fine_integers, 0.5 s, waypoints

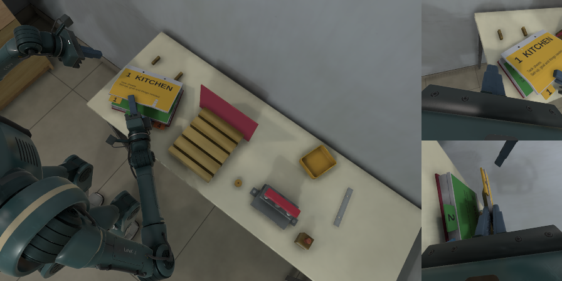R 431 -38 881, 66 75 0, 0 0 100, 7. L 481 139 923, 62 -33 -71, -47 -89 1, 0. Base. Camera 185 -458 1755, 30 14 -94, 57 -82 6
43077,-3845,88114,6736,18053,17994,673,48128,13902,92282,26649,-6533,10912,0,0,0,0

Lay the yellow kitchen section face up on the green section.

41922,-4219,87121,6749,18075,17998,0,48135,13924,92282,26647,-6532,10913,46,0,-12,0
